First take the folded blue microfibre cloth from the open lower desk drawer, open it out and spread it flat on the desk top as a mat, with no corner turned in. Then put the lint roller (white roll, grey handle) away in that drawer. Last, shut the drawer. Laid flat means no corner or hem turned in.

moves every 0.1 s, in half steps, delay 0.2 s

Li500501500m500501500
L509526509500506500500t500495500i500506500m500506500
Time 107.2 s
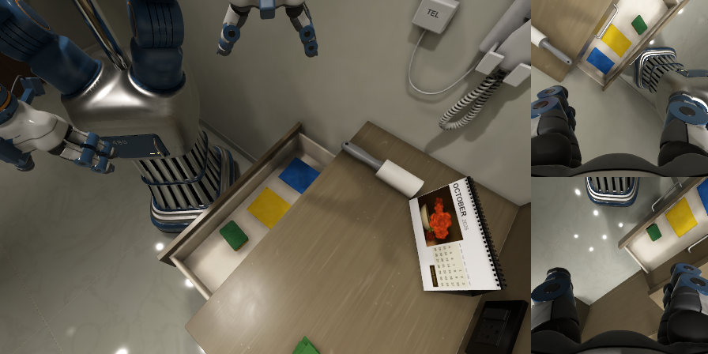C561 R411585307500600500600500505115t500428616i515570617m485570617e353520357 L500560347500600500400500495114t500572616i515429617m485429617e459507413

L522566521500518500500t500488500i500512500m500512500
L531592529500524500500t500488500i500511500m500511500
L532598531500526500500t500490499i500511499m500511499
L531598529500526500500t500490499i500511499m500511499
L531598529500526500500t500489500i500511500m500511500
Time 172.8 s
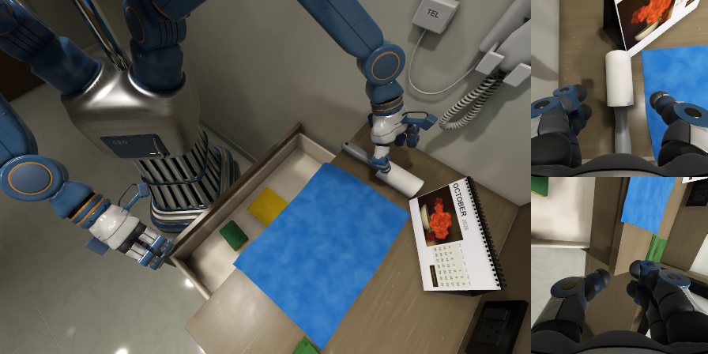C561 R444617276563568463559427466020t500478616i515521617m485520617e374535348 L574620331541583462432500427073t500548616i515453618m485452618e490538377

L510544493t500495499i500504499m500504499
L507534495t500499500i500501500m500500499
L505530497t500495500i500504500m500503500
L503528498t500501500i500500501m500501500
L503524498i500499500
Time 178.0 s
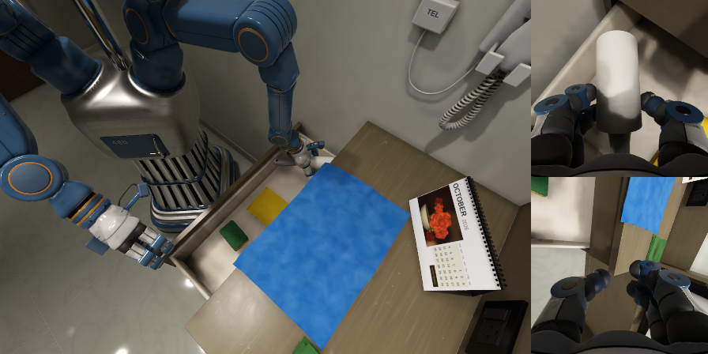C561 R444617276563568463559427466020t500478616i515521617m485520617e374535348 L540698368555583498496500400045t500534615i515466617m485466617e500576366

L502546499e501546502
L500528500e500532500
L498526501t500493498i499508498m500506499e499530498
L497518500t500497499i500504499m500503499e499522498
L502504499t500501500i501500500m500499500e500506500
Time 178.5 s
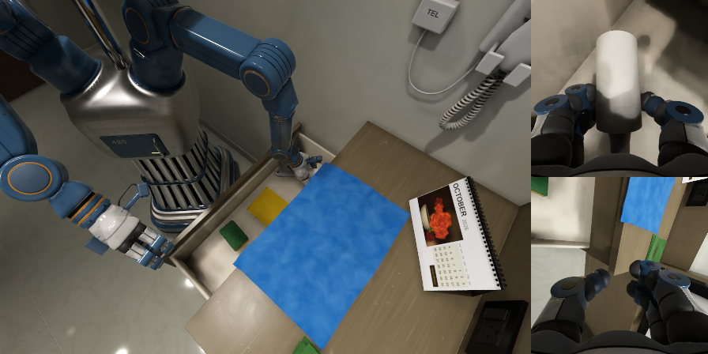C561 R444617276563568463559427466020t500478616i515521617m485520617e375536349 L541711367555583498496500400045t500534615i515466617m485466617e500590365

Li500499500e500502500
Lt500501500i500498500m500498500
Lt500502500i500497500m500498500
Lt500504500i500496500m500496500
Lt500509500i500493500m500492500
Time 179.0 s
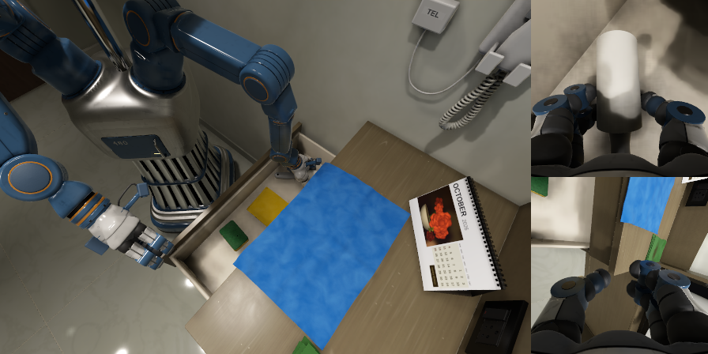C561 R444617276563568463559427466020t500478616i515521617m485520617e375536349 L541713367556583498496500400049t500536615i515464618m485464617e499591365

Lm500493500
hold
hold
hold
hold
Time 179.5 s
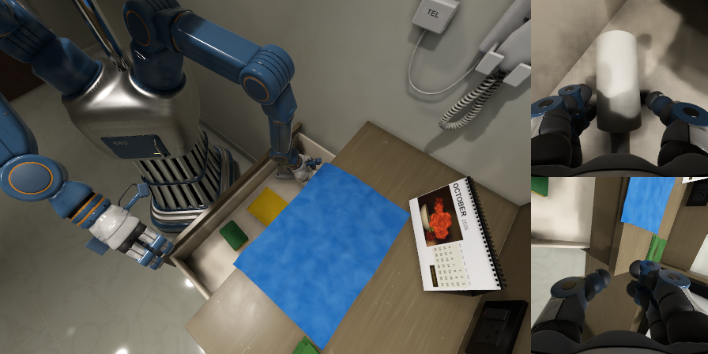C561 R444617276563568463559427466020t500478616i515521617m485520617e375536349 L541713367556583498496500400065t500545615i515457618m485457617e499591365

hold
L500470500
L498440501t500497501i500503500m500503501
L492422503497506507500t500491501i500508500m500508501
L483416504496514515500t500488500i500512500m500512500
L476410507496520522500t500488500i500512500m500512500
L464412508497522527500t500488500i500513500m500513500
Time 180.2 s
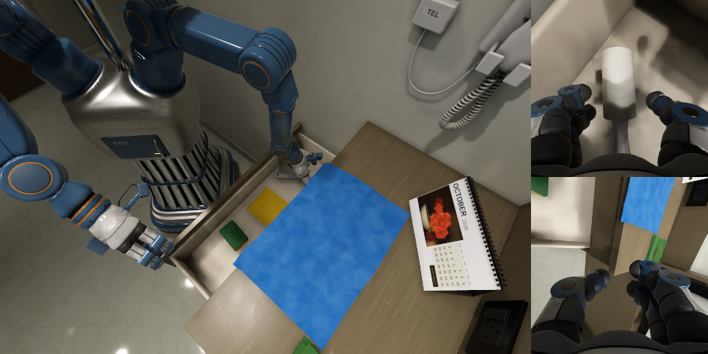C561 R444617276563568463559427466020t500478616i515521617m485520617e375536349 L539700367553585495493499400057t500541616i515461618m485461618e501574369

L449424514500526524500t500488500i500513500m500513500
L434444521502530520500t500488500i500513500m500513500
L417468525506532515500t500489499i500511499m500511499
L405484529509532513500t500496498i500504498m500504498
L399492528511534512500t500498500i500503499m500503499
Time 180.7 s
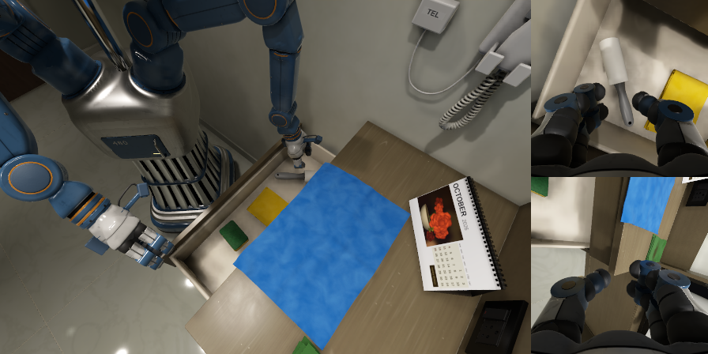C561 R444617276563568463559427466020t500478616i515521617m485520617e375536349 L526680371532594486470496405023t500524616i515477618m485477618e500552382

L398496529510534510500e493490487
L397498532510532510500t500496499i500504499m500504499e494498482
L401502529509530509500t500499500i500501500m500501500e496508478
L415522526502526503500t500499500e507538473
L436542521497520495500t500496498i500503499m500503499e521576475
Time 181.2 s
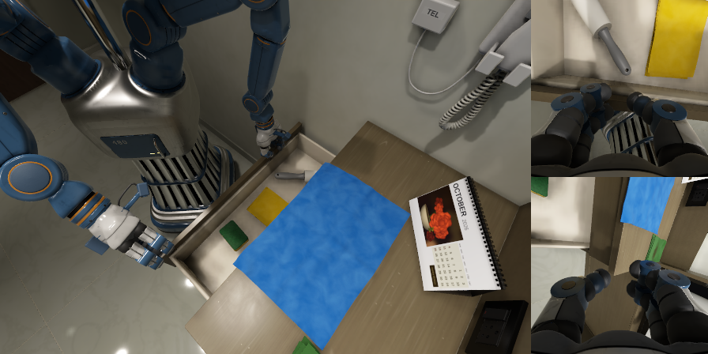C561 R444617276563568463559427466020t500478616i515521617m485520617e374535348 L498679379519597487442500418013t500519615i515483617m485483617e498550379

L462564515488512487500t500500501i500499500m500499500e533612481
L484576509482504481500t500497499i500502499m500502499
L500574500478500476500t500495497i500504498m500504498
L512564489477498475500t500501501i500499501m500499501
L524538478478500476500t500499500i500501500m500501500
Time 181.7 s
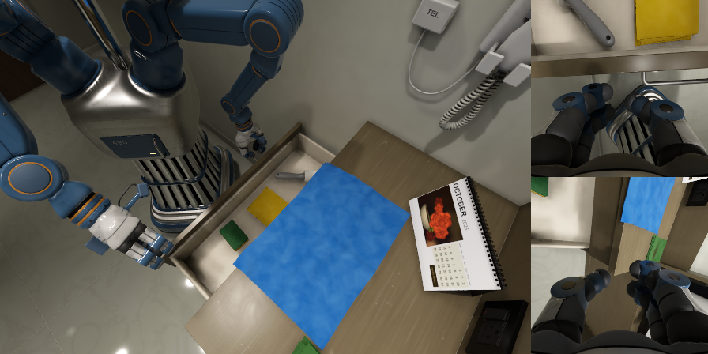C561 R444617276563568463559427466020t500478616i515521617m485520617e374535348 L486694383526594476432500426010t500517615i515484616m485484616e505579376

L535514470482500478500t500497499i500502499m500502499
L547502456483500480500t500493496i502505498m500505497
L556502448483500483500
L564500442483500483500
L569498438486500483500t500498499
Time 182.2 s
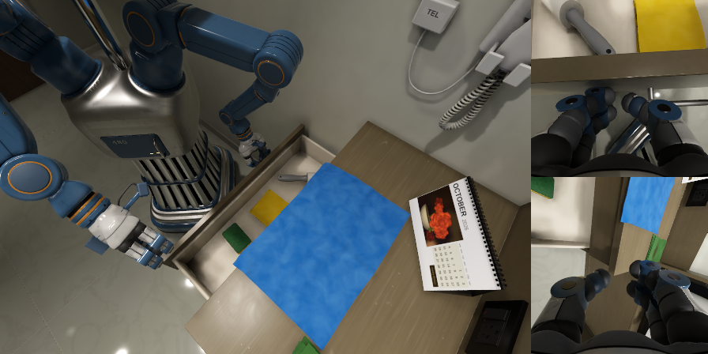C561 R444617276563568463559427466020t500478616i515521617m485520617e374535348 L495701375544581461433500426002t500512613i510487615m485487615e506591377

L571498434484500482500m500501500e494498485
L571498434483500483500
L571498434483500483500t500500501
L571498434484500482500t500501501i505500501
L569496436486502483500i505499501m500500501
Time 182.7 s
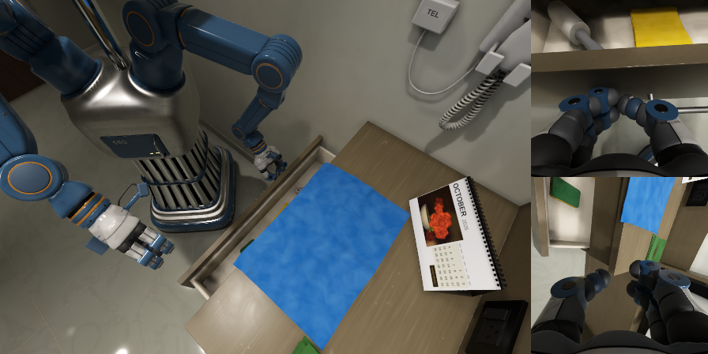C561 R444617276563568463559427466020t500478616i515521617m485520617e374535348 L512701360555567450433500426000t500509611i511490614m485489614e505593375

L569496436486502483500t500507504i504494504m500496504
L569496438486500483500i505493504
L562498443487500485500i506492505
L547498459491500491500i507491506m500498501
L530498473i505492505
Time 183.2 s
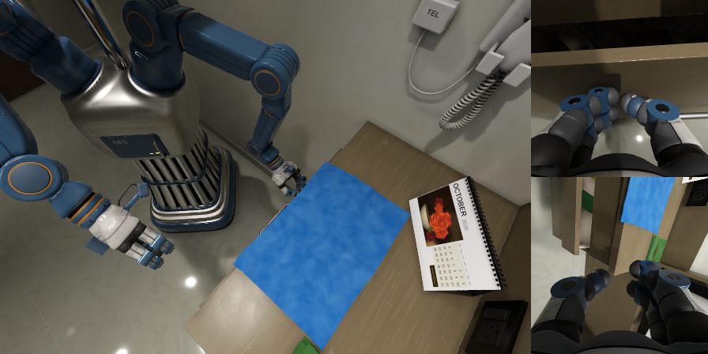C561 R444617276563568463559427466020t500478616i515521617m485520617e374535348 L530701343564550442433500426004t500514615i511489615m485486617e504598374

L522498482i505493504
L518500484i504494502
L512500489i503496501
hold
hold
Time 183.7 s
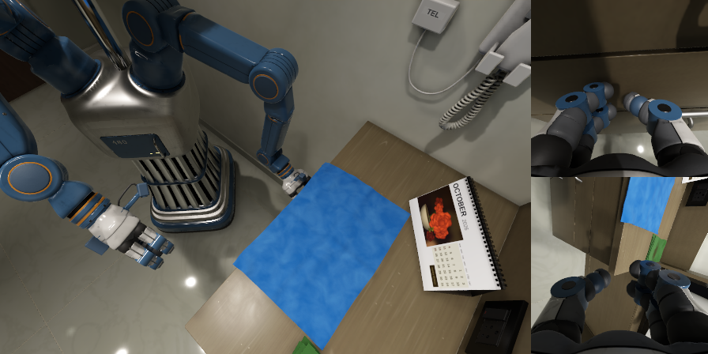C561 R444617276563568463559427466020t500478616i515521617m485520617e374535348 L536701338566547441433500426008t500516616i516484618m485485618e504599373

hold
L484496509
L465488527501502502500t500503500i504492502m500497499
L454476545506500505500t500509501i501491500m500491500
L453460551510500510500t500514500i498490498m500486500e508446504
